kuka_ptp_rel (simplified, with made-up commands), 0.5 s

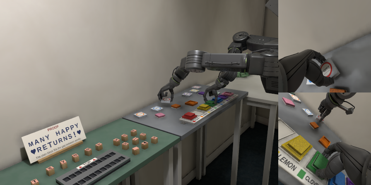R joints 100 15 -123 121 45 -74 120, 438 -8 36, 0 0 -100, 100 0 0, 42, tips 13 11 105, 20 66 105, 5 65 105, -8 36 47, -18 35 43. L joints 93 20 -116 72 59 -61 92, 663 125 44, 1 0 -100, -92 -39 0, 48, tips 12 -9 105, 19 -70 105, 6 -70 105, -8 -34 52, -18 -33 47. Torso joints 710. Base. Camera -230 1364 555, 64 -71 -29, -75 -66 -5

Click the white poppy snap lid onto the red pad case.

R: PTP_REL {A1 5.10, A2 5.41, A3 -1.78, A4 0.50, A5 2.45, A6 4.99, A7 -4.24}
R: GRIP(52.1)
R: SET_thumb({thumb_x 0.0, thumb_y -3.1, thumb_z 0.0})
R: SET_index({index_x -0.1, index_y 3.4, index_z 0.0})
R: SET_middle({middle_x 0.0, middle_y 4.4, middle_z 1.1})
R: SET_ring({ring_x 0.1, ring_y -1.3, ring_z 5.4})
R: SET_little({little_x 0.5, little_y -2.5, little_z 5.6})
L: PTP_REL {A1 6.15, A2 19.39, A3 -5.50, A4 31.68, A5 -11.15, A6 -1.50, A7 5.14}
L: GRIP(33.7)
L: SET_middle({middle_x -0.5, middle_y 1.0, middle_z -1.1})
L: SET_ring({ring_x 0.1, ring_y 0.1, ring_z -3.1})
L: SET_little({little_x -0.2, little_y -1.4, little_z -2.6})
